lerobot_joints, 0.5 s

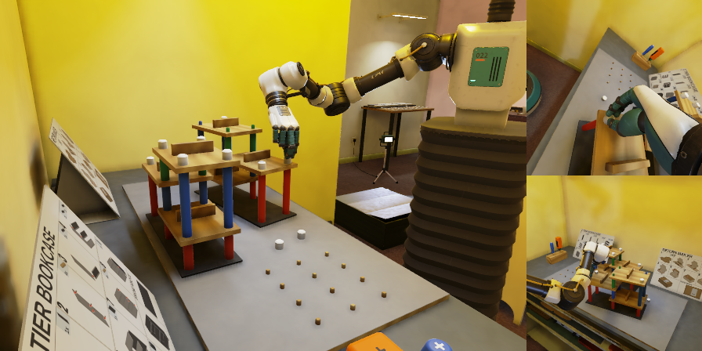R joints 19 57 93 85 -86 -48, 448 -435 208, 1 -1 -100, 58 81 0, 4, tips 14 41 124, 25 56 126, 6 64 125, -10 41 66, -21 39 60. Torso joints 448. Base. Camera 1311 93 450, -78 -56 -30, -58 81 1
{"j1.pos": 19.1, "j2.pos": 56.9, "j3.pos": 93.1, "j4.pos": 85.4, "j5.pos": -85.9, "j6.pos": -47.8, "grip.pos": 4, "thumb_x.pos": 14.3, "thumb_y.pos": 41.2, "thumb_z.pos": 124.0, "index_x.pos": 24.6, "index_y.pos": 55.7, "index_z.pos": 126.0, "middle_x.pos": 6.2, "middle_y.pos": 64.1, "middle_z.pos": 125.1, "ring_x.pos": -9.8, "ring_y.pos": 40.6, "ring_z.pos": 65.7, "little_x.pos": -21.0, "little_y.pos": 39.4, "little_z.pos": 59.7, "t1.pos": 447.7, "forward.pos": 0.0, "left.pos": 0.0, "turn_left.pos": 0.0}

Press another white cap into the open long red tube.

{"j1.pos": 19.1, "j2.pos": 54.7, "j3.pos": 90.5, "j4.pos": 83.6, "j5.pos": -86.2, "j6.pos": -49.9, "grip.pos": 0, "thumb_x.pos": 16.0, "thumb_y.pos": 46.2, "thumb_z.pos": 121.7, "index_x.pos": 22.8, "index_y.pos": 50.0, "index_z.pos": 124.4, "middle_x.pos": 6.2, "middle_y.pos": 61.9, "middle_z.pos": 124.0, "ring_x.pos": -9.8, "ring_y.pos": 40.6, "ring_z.pos": 62.7, "little_x.pos": -21.2, "little_y.pos": 39.4, "little_z.pos": 56.8, "t1.pos": 446.9, "forward.pos": 0.1, "left.pos": -0.1, "turn_left.pos": 0.0}
